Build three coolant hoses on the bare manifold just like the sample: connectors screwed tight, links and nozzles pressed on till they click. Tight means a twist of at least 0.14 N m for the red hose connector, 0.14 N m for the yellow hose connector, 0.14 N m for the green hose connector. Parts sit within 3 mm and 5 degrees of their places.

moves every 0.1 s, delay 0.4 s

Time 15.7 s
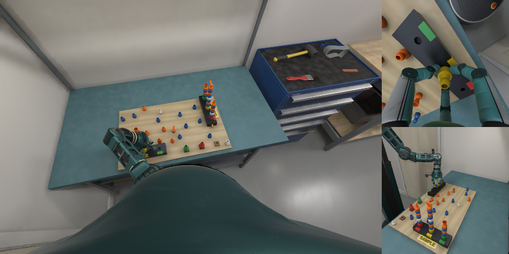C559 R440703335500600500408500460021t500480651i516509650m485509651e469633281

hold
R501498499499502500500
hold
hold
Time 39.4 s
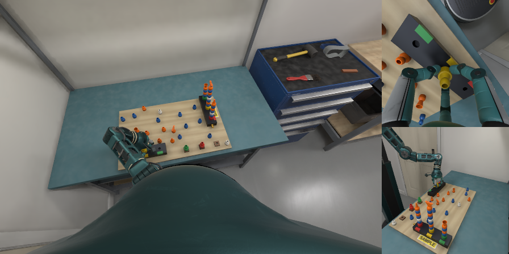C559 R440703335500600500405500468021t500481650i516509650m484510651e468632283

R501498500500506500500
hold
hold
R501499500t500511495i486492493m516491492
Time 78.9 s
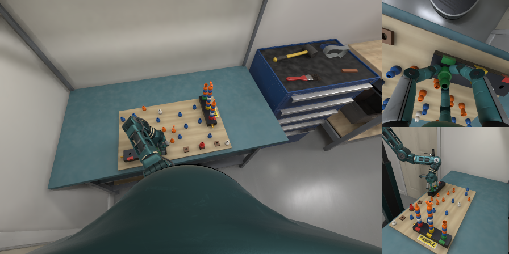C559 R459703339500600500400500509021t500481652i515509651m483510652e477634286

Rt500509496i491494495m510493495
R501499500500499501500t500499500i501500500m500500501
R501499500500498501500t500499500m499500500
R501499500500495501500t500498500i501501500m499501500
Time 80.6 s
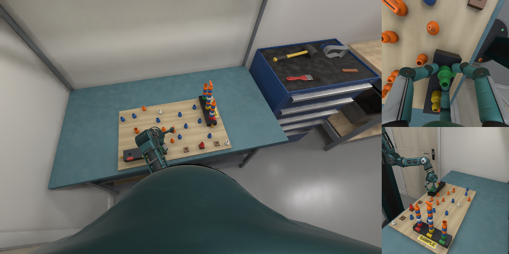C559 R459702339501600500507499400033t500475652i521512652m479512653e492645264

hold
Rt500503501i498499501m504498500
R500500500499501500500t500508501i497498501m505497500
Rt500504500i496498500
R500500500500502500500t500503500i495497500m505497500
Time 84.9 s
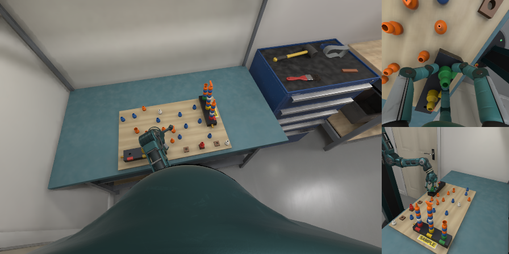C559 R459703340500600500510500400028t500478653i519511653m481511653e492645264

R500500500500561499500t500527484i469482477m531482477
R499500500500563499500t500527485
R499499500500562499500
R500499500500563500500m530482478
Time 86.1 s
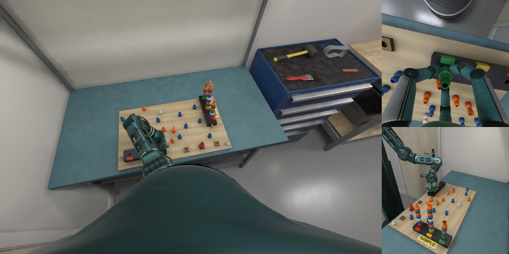C559 R459703339501600500401501512021t500481652i516509652m484509652e477633286

R500499499500499500500t500502499i497498499m503498499
R500499499500498500500t500499500i501500500m499500500
R500499500500498500500t500499500i501501500m499501500
R500500500500489501500t500499499i501501499m499501499
R500500500500467501500t500498499i502501499m499501499
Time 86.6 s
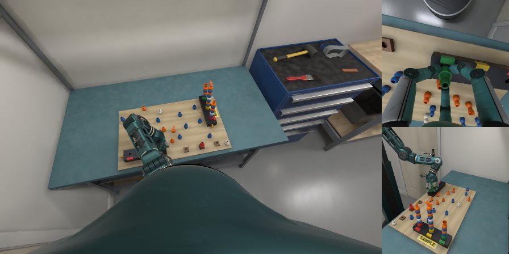C559 R459703339500600500401500511022t500480652i517510652m483510652e476633287

R500500499500448500500t500497499i502501499m498501499
R500500499501439500500m498501500
R501500499501438500500t500499500i502501500
R501500499501438500500t500500501i501501501m499501501
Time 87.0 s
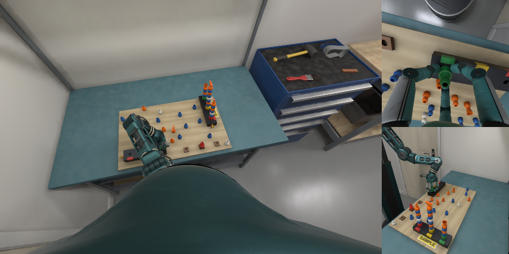C559 R459703340499600499400499499027t500478652i519511652m481511652e478635283

R501500500500439500500
R501501500500440501500
R500500500501447501500
R500500500501468501500
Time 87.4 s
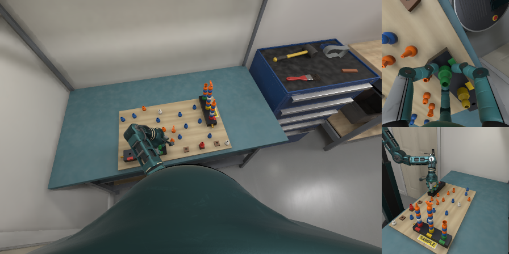C559 R459702340500600499435499424032t500475652i521512652m480512652e486642271

R500500500501488501500
hold
hold
Rt500504500i497498500m503498500
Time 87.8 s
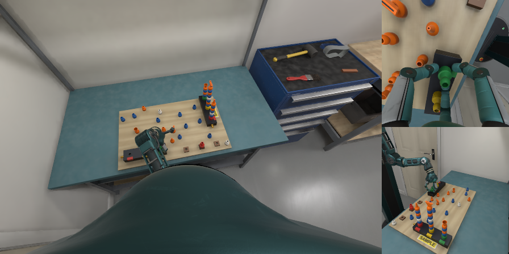C559 R459702339501600500507500400033t500475653i521512653m479512653e492645264

R500500500500502500500t500505500i495497500m505497500
Rt500505500
R500500500499505500500i495497500m505497500
R500501499499523500500t500506498i493496497m507496497
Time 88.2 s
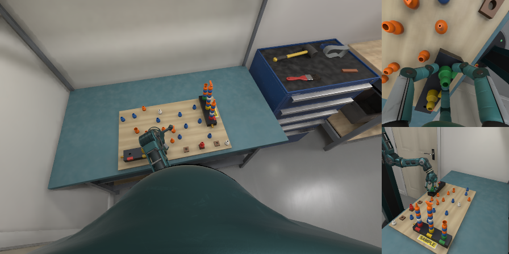C559 R459702340500600500511500401032t500476653i521512653m479512653e493645264

R500501499499544500500t500516492i481489488m519489488
R500501500500556499500t500524486i472484479m528484479
R500500500500561499500t500524486m527484480
R500500500500562499500t500525486i471483479m529483479
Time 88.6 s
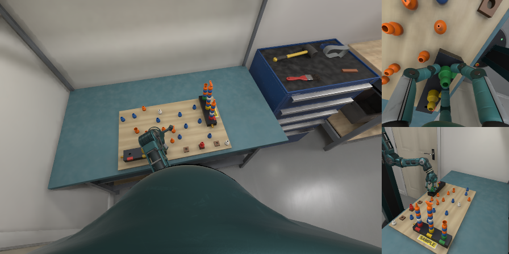C559 R459702340500600499505499400025t500479653i518510653m482510653e491645265

R500499500500562500500t500526485m530483478
R500499500500563500500i471483478
R500499500499561500500
R500499500499543499500
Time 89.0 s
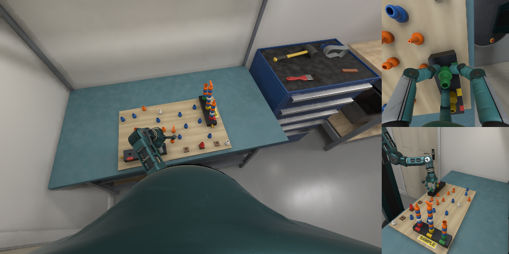C559 R459703339500600500432499427021t500481652i516509652m484509652e484641273

R500498500499519499500
Rt500524487i472483480m528483480
Rt500519491i479487487m522487487
Rt500516492i482489489m518489489
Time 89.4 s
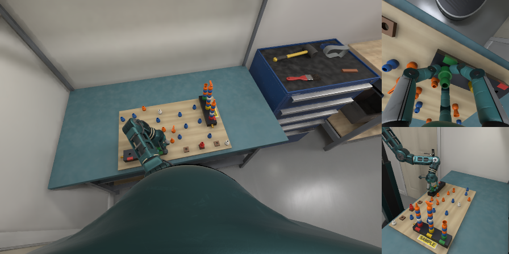C559 R459703339499600500400499504021t500481652i516509652m484509652e477634286

R500499500500499500500t500507497i492495496m508495496
Rt500500499i499500500m501500500
R500499499500498500500t500499500i501500500m499500500
R501499499500496500500t500499500i501501500m499501500
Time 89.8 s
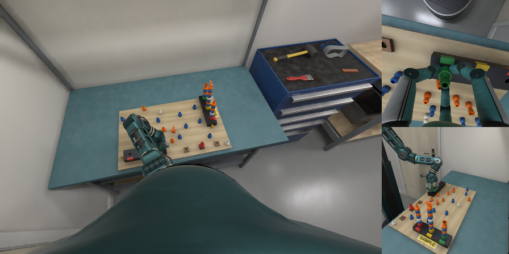C559 R459703339500600500401500512022t500480652i516509652m484509652e476633287

R500500500500479501500t500499499i501501499m499501499
R500500500500456501500t500498499i502501499m498501499
R500500499500441500500t500498499
R501500499501438500500m499501500
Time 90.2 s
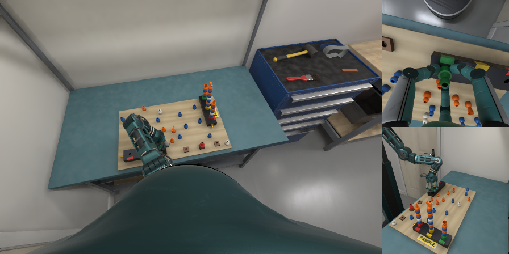C559 R459703339500600500400500509026t500478652i518510653m482510653e477633286

R501500499501438500500t500499500i501501500m499501500
R501500499501438500500t500500501
R500500500501440501500t500500501i501501501m499501501
R500501500500442501500
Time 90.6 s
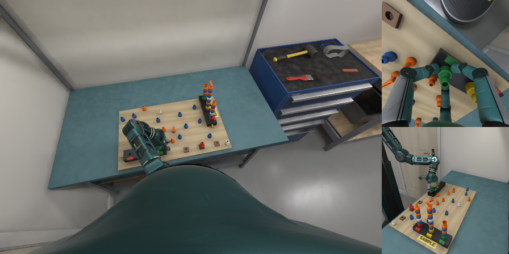C559 R459703340500600499414499450030t500476651i520511652m480511652e482640275

R500500501501457501500t500499500
R500500501501479501500
R500500501
hold
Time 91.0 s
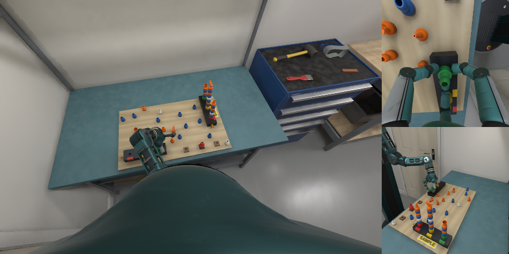C559 R459703339500600499483499402032t500476652i521512652m479512652e491645265

R500500500
hold
Rt500503500i497498500m503498500
Rt500508500i496497500m505497500
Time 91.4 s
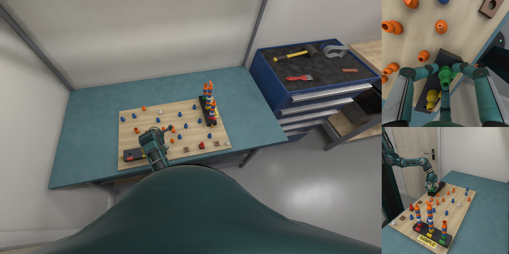C559 R459703340500600500511500401033t500475652i521512653m479512653e492645264

R500500499500501500500t500504500i495497500
R500500500500502500500t500505500i495497500m505497500
R500501500500507500500t500506497i493496496m508495496
R500501499500525500500t500516492i481489488m520489488
R500501499500545500500t500524486i471483478m530483478
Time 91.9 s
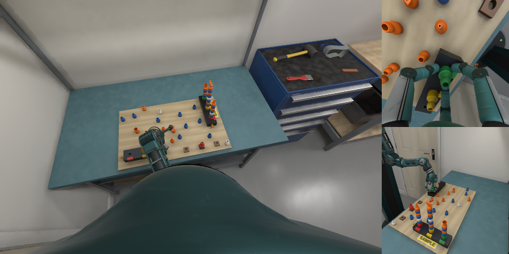C559 R459703340500600500511500401026t500479652i519511653m482511653e492645264

R500500500500557500500t500525485i470483478m530482477
R500500500500562499500t500525486
R500499499499563499500
R500499499499563499500
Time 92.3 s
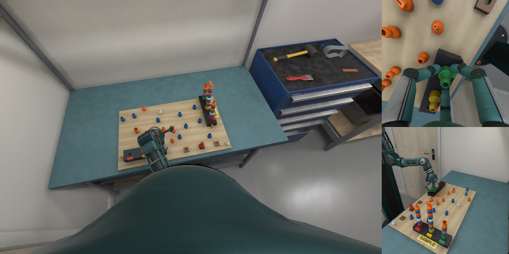C559 R459703339500600500488500401022t500480652i517510652m484509652e490644266

R500499500499562500500
R500499499500560500500
R500499499500540499500
R500499499499517499500
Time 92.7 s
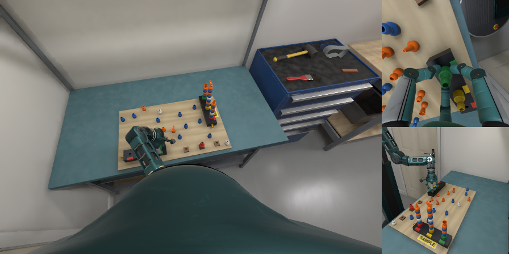C559 R459703339499600500416499445021t500481651i516509652m484509652e481639277

hold
hold
Rt500520490i475485484m525485484
R500499499500498500500t500508497i490494495m510494495
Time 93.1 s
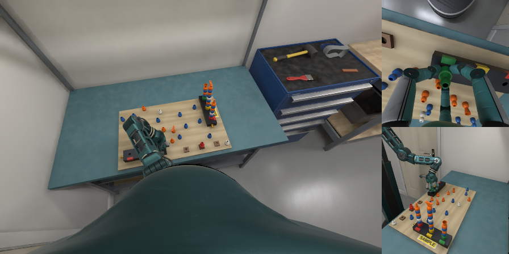C559 R459703339500600500401500511021t500481651i516509652m484509652e477633286

Rt500499500i501500500m499500500
R500499499500494501500t500499500
R500499500500475501500t500499500i501501500m499501500
R500500500500455500500t500499499i501501499m499501499
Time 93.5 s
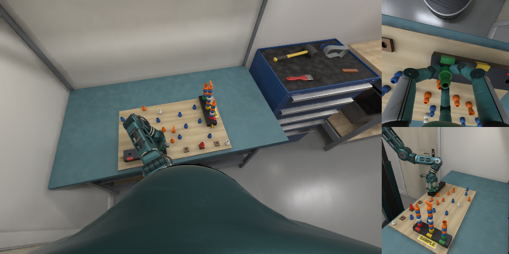C559 R459703339500600500401500511022t500481652i517510652m484509652e476633286

R500500499500444500500t500498499i502501499
R500500499501442500500
R500500500501442500500
R500500500501442500500m498501500
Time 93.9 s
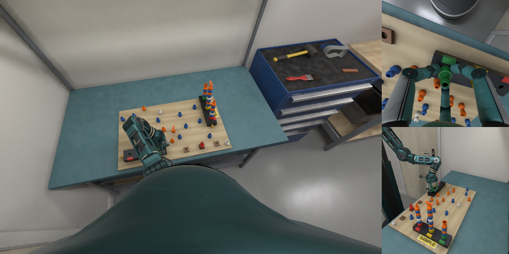C559 R459703339500600499402499478027t500478652i519511652m481511652e479636281

R501500500500442501500i501500501
R501500500500445501500t500500501m498501501
R500499501501465501500t500499501
R500500501502486501500
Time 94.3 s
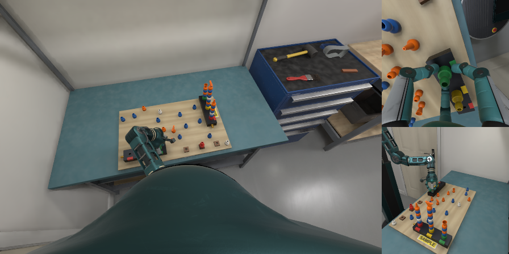C559 R459703339500600499450499414030t500476651i520512651m480511652e486643270

Ri501500500
hold
Rt500502500i498499500m503498500
R500500500499501500500t500504500i496498500m505497500
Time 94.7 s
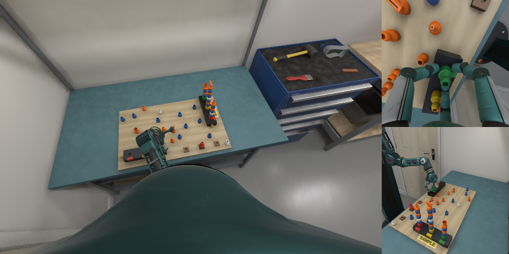C559 R459703340500600500500500400032t500476652i521512652m478512653e492645265

R500500499499502500500t500504500
R500500500t500504500i496498500m505497500
R500500500500505500500t500504498i494497497m507496497
R500500500500522500500t500516492i480488488m521488487
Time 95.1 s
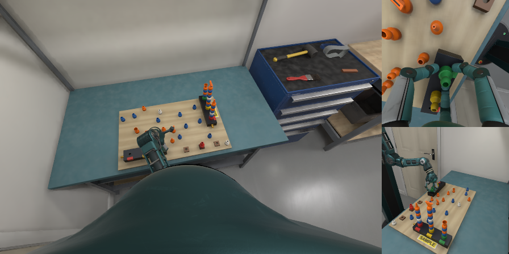C559 R459703340500600500500500400029t500478652i520511652m481511653e492645264

R500500499500541500500t500526484i468481476m533481474
R500500500500551499500t500529482i466480473m535480471
R500499500500553499500
R500499500500554500500
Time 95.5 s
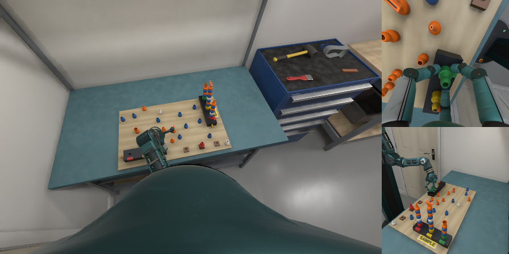C559 R459703339499600500487499401023t500480652i517510652m484509652e491645265

R500499500500554500500
R500499499499554500500
R500498500499552500500
R500498499499542500500
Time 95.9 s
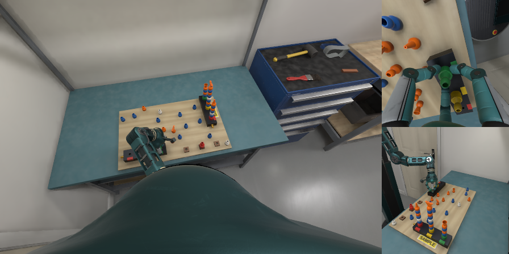C559 R459703339500600500423500436021t500481651i516509651m484509651e484641274

R501499500500529499500
R500499499500516499500
hold
R500499500
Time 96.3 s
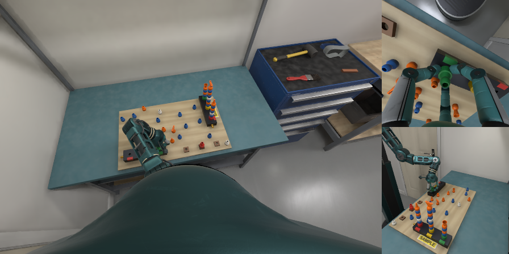C559 R459703339500600500400500497021t500481651i517510651m485509651e477635284

hold
hold
hold
R500498500
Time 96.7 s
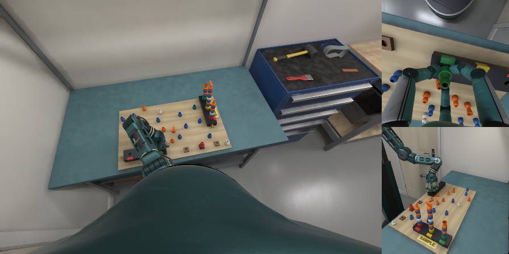C559 R459703339501600500400501509021t500481651i516509651m484509651e477633286

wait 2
Rt500515493i481489489m519489489
Rt500501500i499500500m501500500
Rt500499500i501500500m499500500
R500499500500502501500t500499500i501501500m499501500
Rt500499499i501501499m499501499
Rt500498499i501501499m498501499
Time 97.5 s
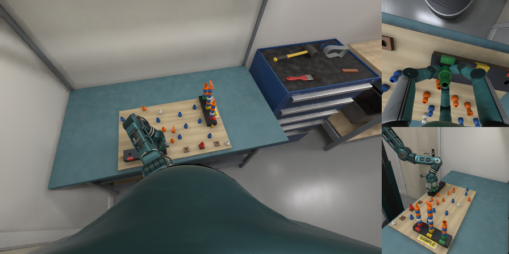C559 R459703339500600500400500509022t500480651i517510651m484509652e476633286

Rt500491500i508505500m491505500
Rt500488501i510506501m489506501
Rt500492501
Rt500496501
